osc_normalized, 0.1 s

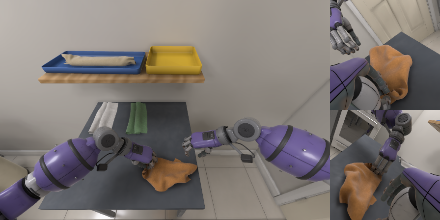R 408 -119 72, 2 14 -99, 17 98 14, 34, tips 14 23 124, 21 72 125, 4 72 125, -13 72 122. L 381 82 14, 0 -4 -100, 0 100 -4, 1, tips 17 -45 119, 21 -59 123, 4 -63 123, -13 -64 122. Base. Head 0 45. Camera 166 0 561, 71 0 -70, 0 -100 0

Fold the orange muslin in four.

[0.000, 0.000, 0.000, 0.000, 0.000, 0.000, 0.29, 0.000, 0.000, 0.000, 0.000, 0.000, 0.000, 0.000, 0.000, 0.000, 0.000, 0.000, 0.000, 0.000, 0.000, 0.000, 0.000, 0.000, 0.000, 1.00, -0.001, -0.012, -0.002, 0.000, 0.009, -0.004, 0.000, 0.008, -0.002, 0.000, 0.008, 0.000, 0.000, 0.000, 0.000, 0.000, 0.000]
